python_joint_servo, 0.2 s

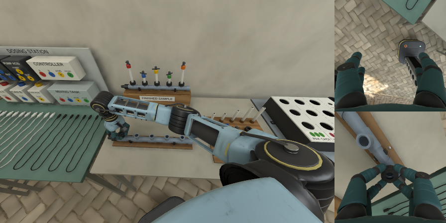R joints 64 1 -64 64 -125 99 120, 519 16 877, 0 0 -100, -40 92 0, 14, tips 20 -16 130, 19 14 130, -19 14 130, -19 -15 130. L joints 118 95 -95 127 -77 110 -56, 327 376 1068, 0 0 -100, 0 -100 0, 112, tips 19 66 131, 19 -66 131, -19 -66 131, -19 66 131. Torso joints 690. Base. Head -29 47. Camera 121 -38 1390, 60 -34 -73, -49 -87 0
right.servo_j([1.108, 0.020, -1.111, 1.117, -2.186, 1.725, 2.097])
right.gripper.move(0.014)
right.move_thumb(0.020, -0.016, 0.130)
right.move_index(0.019, 0.014, 0.130)
right.move_middle(-0.019, 0.014, 0.130)
right.move_ring(-0.019, -0.015, 0.130)
left.servo_j([2.067, 1.654, -1.654, 2.210, -1.350, 1.922, -0.974])
left.gripper.move(0.112)
left.move_thumb(0.019, 0.066, 0.131)
left.move_index(0.019, -0.066, 0.131)
left.move_middle(-0.019, -0.066, 0.131)
left.move_ring(-0.019, 0.066, 0.131)
torso.move(0.690)
base.move(0.000, 0.000, 0.000)
head.move(-0.512, 0.818)

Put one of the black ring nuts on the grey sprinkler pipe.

right.servo_j([1.104, 0.015, -1.107, 1.108, -2.192, 1.721, 2.140])
right.gripper.move(0.021)
right.move_thumb(0.019, -0.020, 0.130)
right.move_index(0.019, 0.019, 0.130)
right.move_middle(-0.019, 0.019, 0.130)
right.move_ring(-0.019, -0.019, 0.130)
left.servo_j([2.067, 1.653, -1.654, 2.208, -1.350, 1.922, -0.974])
head.move(-0.511, 0.818)
